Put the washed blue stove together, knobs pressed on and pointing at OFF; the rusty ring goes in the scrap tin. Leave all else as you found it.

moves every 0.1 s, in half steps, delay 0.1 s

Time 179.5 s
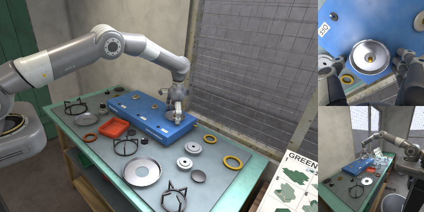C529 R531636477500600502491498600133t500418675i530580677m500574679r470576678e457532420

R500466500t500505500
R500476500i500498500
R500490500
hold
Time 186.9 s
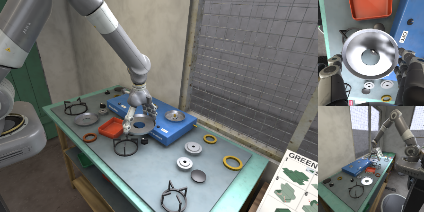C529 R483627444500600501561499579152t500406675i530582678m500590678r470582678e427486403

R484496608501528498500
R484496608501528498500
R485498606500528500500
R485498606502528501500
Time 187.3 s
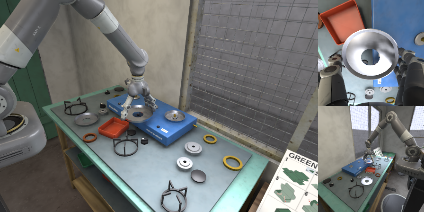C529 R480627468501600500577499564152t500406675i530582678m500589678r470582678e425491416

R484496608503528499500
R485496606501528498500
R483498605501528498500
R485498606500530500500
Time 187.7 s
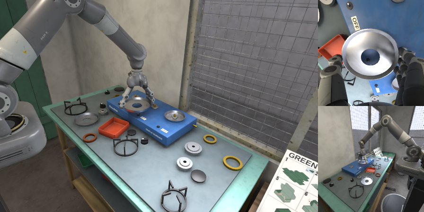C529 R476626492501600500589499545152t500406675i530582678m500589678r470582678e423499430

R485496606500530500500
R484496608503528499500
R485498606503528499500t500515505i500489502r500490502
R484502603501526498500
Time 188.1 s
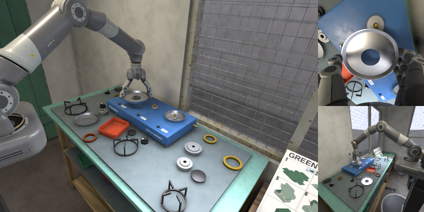C529 R473626516500600500597500523152t500406675i530582678m500589678r470582678e420511443

R489506597501524498500
R490510571503518499500
R495512543503512499500
R499506519
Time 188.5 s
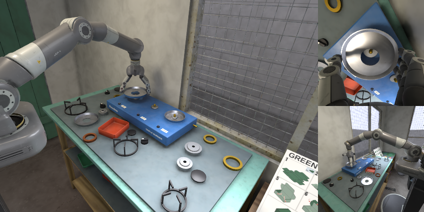C529 R470628535500600499600500506152t500405674i530581678m500589678r470581678e419529454

hold
hold
R501498498
hold
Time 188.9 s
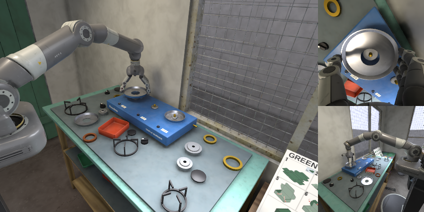C529 R470628536501600500600499505152t500405674i530581678m500589678r470581678e419532455

hold
R503516499
R503532499
R503536499
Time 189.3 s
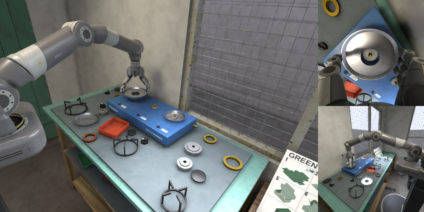C529 R470631536501600500600499505152t500405674i530581678m500589678r470581678e419532455

R500526500
R498520499
R500514500t500515506m500495502r500491503
hold
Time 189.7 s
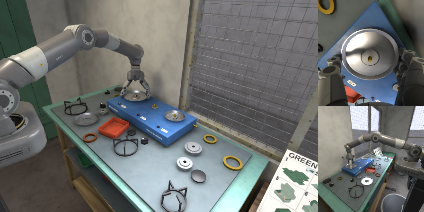C529 R470637536501600500600499505152t500405674i530581678m500589678r470581678e420536456

R501502498
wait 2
Rt500511505i500493502m500497501r500493502
Rt500504502i500498501m500499501r500498501
Rt500499500i500501500m500501500r500501500
Rt500498499i500502500m500502499r500502500
Rt500497498i500503500m500503498r500503500
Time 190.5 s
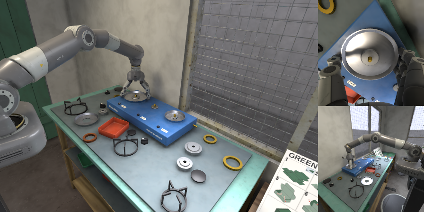C529 R470637536500600500600500505152t500403674i530582678m500590679r470582679e420536456

Rt500497498i500504500m500505497r500504500
R500492500t500491494i500516495m500511494r500515495
R500482500t500495497m500507496
R500472500t500498499r500511495
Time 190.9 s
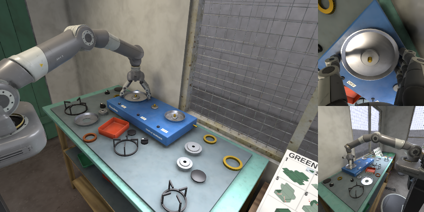C529 R470637536501600500600499505152t500399671i530588677m500595676r470588678e420536456

R500464500m500501499
R500468500t500502501i500502499
R500476500r500501499
hold
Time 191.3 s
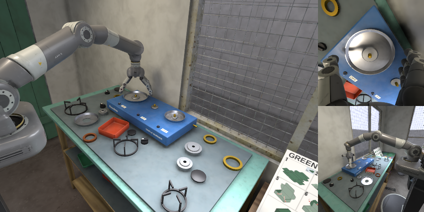C529 R470630536501600501600499505152t500397670i530599673m500599673r470599673e419532455

hold
hold
hold
R481500485t500505503i500495503m500496502r500497502
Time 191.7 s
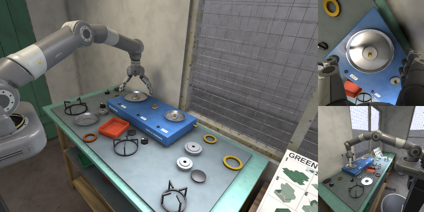C529 R470629536501600500600499505152t500398670i530599673m500599673r470599673e419532455

R459500472498502499500t500513505i500487505m500489505r500489505
R436498458i500487505m500489505
R424498448t500509503i500490502m500491503r500490503
R417500440t500501502i500495501m500493502r500493502
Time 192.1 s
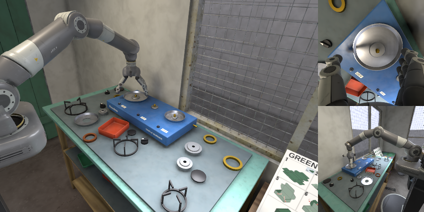C529 R462629531501600500600499504152t500408674i530589677m500591677r470591677e414521453

R411500439500502500500t500498501r500496501
R409502437t500502500
R409502437t500499500i500498501m500498501r500498501
R409502437t500500499i500501500m500499500r500499500
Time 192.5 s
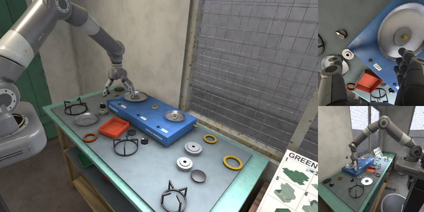C529 R443629517502600501600498503152t500409676i530585678m500585678r470585678e403504445

R411502436499502502500t500502501i500499500r500499500
R409502437t500509503i500496501m500497501r500497501
R411504439497502501500t500502500i500500499m500501500r500501500
R413514440t500502500i500499500m500499500r500499500
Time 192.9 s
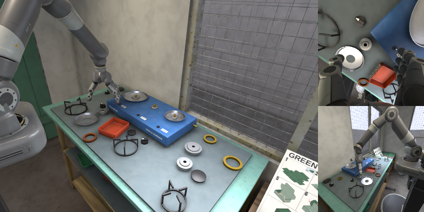C529 R423630503501600501600498502149t500411677i530583679m500583679r470584679e392493437

R416530442t500506502i500498501m500497501r500497501
R429552451t500499499i500501500m500501499r500501499
R447572464499502502500t500499498i500502499
R470570480t500498498i500503499
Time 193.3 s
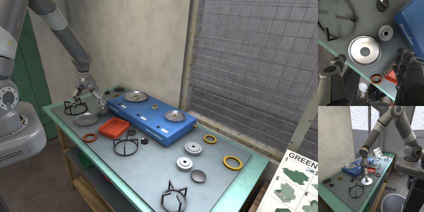C529 R405636491502600500600498502143t500416678i530582679m500582679r470582679e384489433

R488550492t500499499
R497526498
hold
hold
